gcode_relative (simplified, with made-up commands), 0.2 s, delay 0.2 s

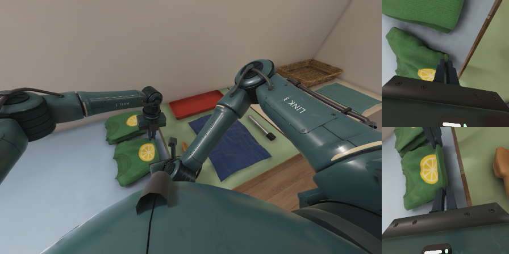R 360 53 34, 60 34 -72, 23 -94 -25, 7. L 499 86 36, -9 22 -97, 25 -94 -23, 7. Base. Head -12 48. Camera 106 -16 509, 65 -14 -74, -21 -98 0

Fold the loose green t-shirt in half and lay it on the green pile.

T1 G91 G1 X-0.3 Y1.1 Z1.5 A0.0 B0.0 C0.0 S6.3
T2 G91 G1 X-0.4 Y0.9 Z1.4 A0.0 B0.0 C0.0 S5.7
